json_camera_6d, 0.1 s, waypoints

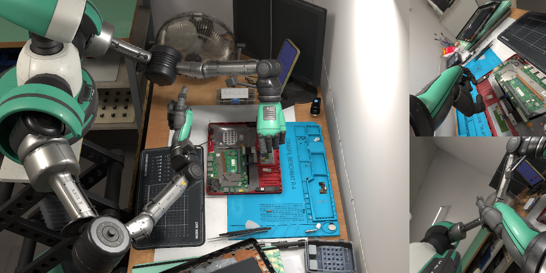R -119 -90 1530, -76 -59 28, 65 -63 42, 0, tips 54 100 77, 23 46 56, 5 45 53, -13 42 46, -29 41 43. L 162 34 1637, 5 72 69, 3 -70 72, 15, tips 17 -26 106, 17 -68 107, 6 -43 74, -10 -40 66, -22 -39 60. Base. Camera 1246, -6 -73 -68
{"right": {"position": [-0.119, -0.090, 1.530], "rotation": [0.077, -0.498, -0.864, 0.651, -0.632, 0.422], "gripper": 0.000, "thumb": [0.054, 0.100, 0.077], "index": [0.023, 0.046, 0.056], "middle": [0.005, 0.045, 0.053], "ring": [-0.013, 0.042, 0.046], "little": [-0.029, 0.041, 0.043]}, "left": {"position": [0.162, 0.034, 1.637], "rotation": [-0.998, 0.014, 0.056, 0.030, -0.696, 0.717], "gripper": 0.015, "thumb": [0.017, -0.026, 0.106], "index": [0.017, -0.068, 0.107], "middle": [0.006, -0.043, 0.074], "ring": [-0.010, -0.040, 0.066], "little": [-0.022, -0.039, 0.060]}, "base": [0.000, 0.000, 0.000]}

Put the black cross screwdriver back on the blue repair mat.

{"right": {"position": [-0.118, -0.091, 1.530], "rotation": [0.073, -0.497, -0.865, 0.657, -0.629, 0.417], "gripper": 0.000, "thumb": [0.055, 0.100, 0.077], "index": [0.023, 0.047, 0.055], "middle": [0.005, 0.047, 0.052], "ring": [-0.013, 0.043, 0.047], "little": [-0.029, 0.042, 0.043]}, "left": {"position": [0.161, 0.034, 1.637], "rotation": [-0.998, 0.014, 0.056, 0.030, -0.696, 0.717], "gripper": 0.015, "thumb": [0.017, -0.026, 0.106], "index": [0.017, -0.068, 0.108], "middle": [0.006, -0.043, 0.075], "ring": [-0.010, -0.040, 0.065], "little": [-0.021, -0.039, 0.059]}, "base": [-0.001, -0.009, 0.000]}
